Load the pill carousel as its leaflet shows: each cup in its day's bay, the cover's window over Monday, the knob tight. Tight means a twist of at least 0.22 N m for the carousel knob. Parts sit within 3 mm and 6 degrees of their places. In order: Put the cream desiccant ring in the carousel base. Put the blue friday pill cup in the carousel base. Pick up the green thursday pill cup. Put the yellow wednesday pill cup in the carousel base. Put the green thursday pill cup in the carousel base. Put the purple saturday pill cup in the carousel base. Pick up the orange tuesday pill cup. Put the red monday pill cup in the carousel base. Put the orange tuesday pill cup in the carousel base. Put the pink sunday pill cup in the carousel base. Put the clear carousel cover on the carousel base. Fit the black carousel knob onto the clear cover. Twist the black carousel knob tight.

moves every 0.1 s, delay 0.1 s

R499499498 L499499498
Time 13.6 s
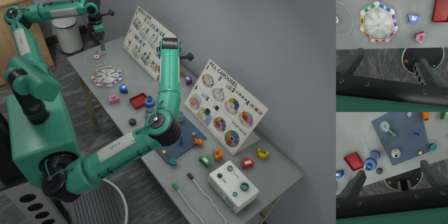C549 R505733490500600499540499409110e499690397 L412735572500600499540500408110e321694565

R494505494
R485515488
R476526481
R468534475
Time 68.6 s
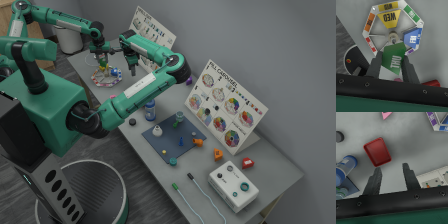C549 R456764548499600501461499592042e512693474 L409778589500600500598500518037e319700590

L512517522500460500500e518508502
L510521518500460500500e517508501
L508524514500461500500e516508501
L504522508500467500500
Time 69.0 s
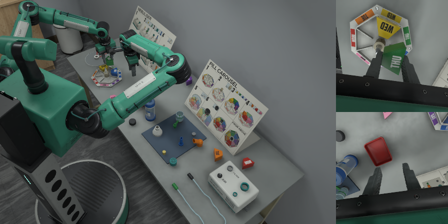C549 R456764548499600500461500592042e512693474 L413787598500600499572501569037e326703590

L502518503501475500500
R499500499 L500510500501486499500
hold
L499499499500499500500
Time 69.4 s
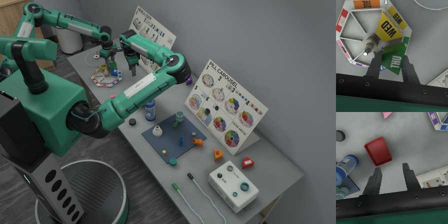C549 R456764548499600500461500592042e512693474 L414793600500600500548500588037e328704591

hold
hold
L498499500501501501500
L496500501501501502500
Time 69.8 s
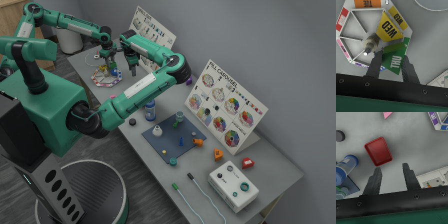C549 R456764548499600500461500592042e512693474 L414793600500600500547500588037e328704591

L497508500
L498517500
L499519499
L499514499
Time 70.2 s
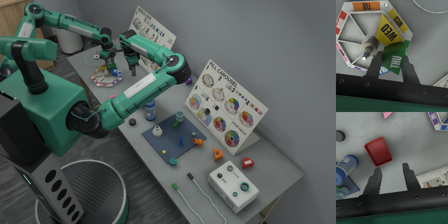C549 R456764548499600500461500592042e512693474 L413799600498600500548501588037e329707591

L499509499
L499507499
L499505499
L499503500
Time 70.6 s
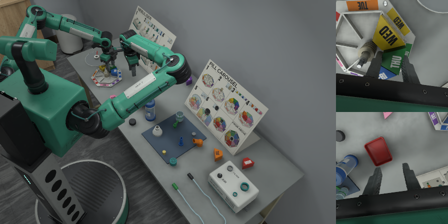C549 R456764548499600500461500592042e512693474 L414802600498600501548500588037e330709592

L499501500
hold
hold
L499501499500500500510
L499501499500500500505
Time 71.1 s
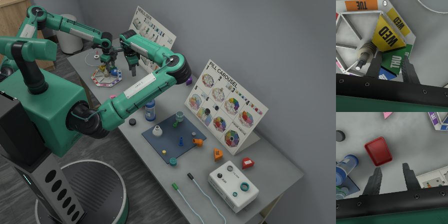C549 R456764548499600500461500592042e512693474 L414803600498600501548500588037e330710592

hold
hold
hold
hold
hold
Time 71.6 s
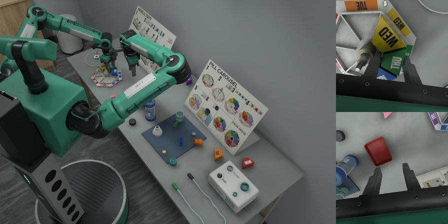C549 R456764548499600500461500592042e511693474 L413803600498600501548500588042e330710592

R514501505500509500500 L500485500e500492498
R531504511500520499540 L499471499e497483496
R547507516501530499540 L494457496500502500500
R556508520501537500540e505506495 L486451490500505500500
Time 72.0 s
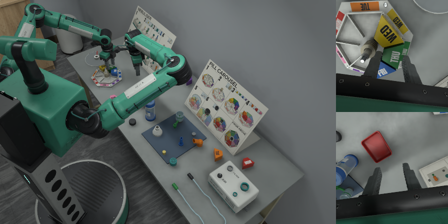C549 R470767553500600501493499600076e513694472 L412790599498600501550500587042e327703590

R561509522501541500527e503506499 L470454481500508499500
R562509523501541499500 L456463471499510499500
R561512523501541499500 L448470467499511500500
R560516523501541499500 L447472465499512500500e446487488
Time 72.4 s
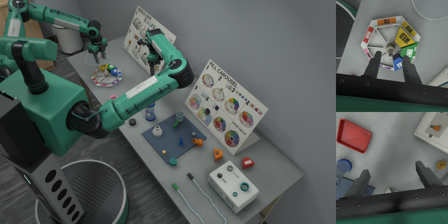C549 R493771562501600501544499590092e514698472 L397777589500600501560500580042e308695587

R559523522501541499500 L447473465499512500500
R556530520501541499500 L448473465499511500500
R551537519501541500500 L455477471500510500500
R546541518501540500500 L466483478500508500500
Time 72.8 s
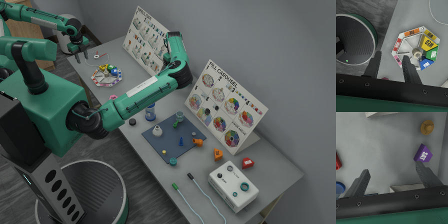C549 R517783571501600501587499549092e514706480 L376766575501600501572499569042e285692580

R538538515501534499500 L481491487499504501500
R529530511501525499500
R516516505501514499500
R504505501
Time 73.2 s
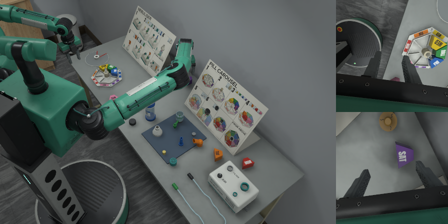C549 R530796576502600500599498513092e512715487 L372764572500600500575500566042e280693578

hold
hold
hold
hold
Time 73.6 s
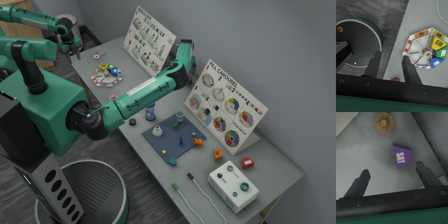C549 R529795576503600501599497513092e512715487 L372764572500600500575500566042e280693578

R499500500
L500499499
hold
hold
R501502500
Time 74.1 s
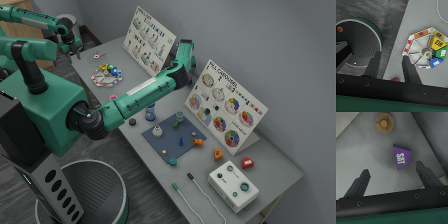C549 R529796576503600501599497513092e512715487 L372764572500600500575500566042e280693578

R503506501
R504510502501500500500
R505511502
R504512501
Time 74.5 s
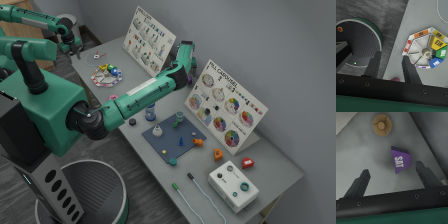C549 R531800578503600502599497513092e511718488 L372764572500600500575500566042e280693578

R502512501
R501513500
R500512500
R500510499
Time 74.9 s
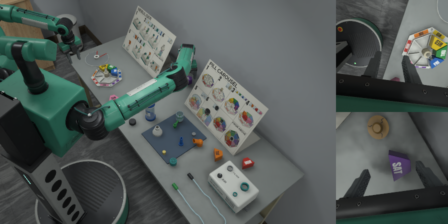C549 R531805578503600502599497513092e511721490 L372764572500600500575500566042e280693578

R499506499
hold
hold
R500499499501500500460
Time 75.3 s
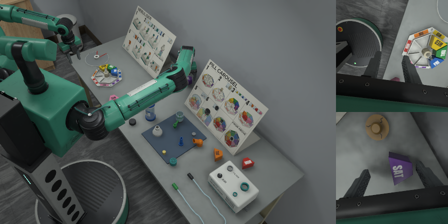C549 R531807578503600502599497513092e511722490 L372764572500600500575500566042e280693578

R500499499501500500460
R500499499500500500460
R499499499500500500467
R499499499
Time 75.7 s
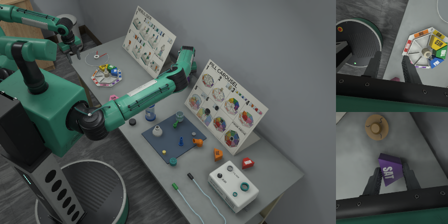C549 R531807578503600502599497513037e511722490 L372764572500600500575500566042e280693578

hold
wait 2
R500486499
R497472499500498500500e498485501
R484459500500489500500
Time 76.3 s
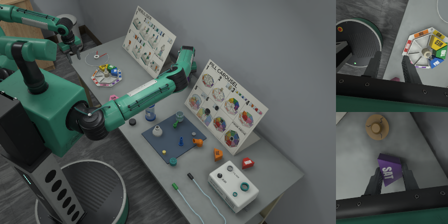C549 R532804578503600502599497513037e511719489 L372764572500600500575500566042e280693578

R467457500499478500500
R451463501499470499500
R440472502500465500500
R435479502500463500500
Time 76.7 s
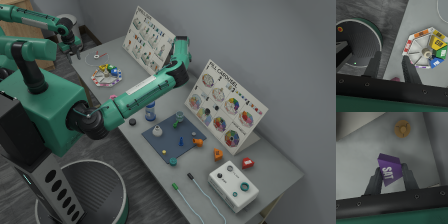C549 R516788579503600503589497546037e511708486 L372764572500600500575500566042e280693578

R434483502499463500500
R432487502499463500500
R431491503499462500500
R432496502500462500500e484495520
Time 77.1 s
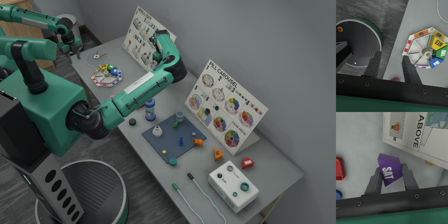C549 R488782580501600503552497585037e507704490 L372764572500600500575500566042e280693578

R432499502500463500500
R432501502499463500500
R432504502499463500500
R432508502499463500500
